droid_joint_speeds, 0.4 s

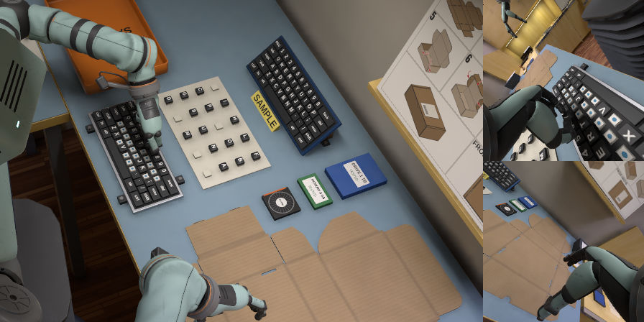R joints 71 96 -38 139 -132 92 -140, 445 -260 203, 0 0 -100, 100 0 0, 81, tips 13 -10 103, 18 89 104, 3 90 105. L joints 27 70 -17 121 116 -79 -18, 414 240 30, 1 0 -100, -18 98 0, 6, tips 15 -25 90, 15 -50 91, 5 -37 57. Torso joints 161. Base. Camera 238 -795 1393, 21 56 -80, 96 -26 7

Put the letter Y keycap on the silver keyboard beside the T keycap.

[0.00, 0.00, 0.00, 0.00, 0.00, 0.00, 0.00, 0.00, 0.000, 0.000, 0.000, 0.000, 0.000, 0.000, 0.000, 0.000, 0.000, -0.13, -0.04, 0.00, 0.05, -0.13, 0.07, -0.04, 0.96, 0.000, 0.000, 0.000, 0.000, 0.000, 0.000, 0.000, 0.000, 0.000, -0.001, 0.000, 0.000, 0.000]
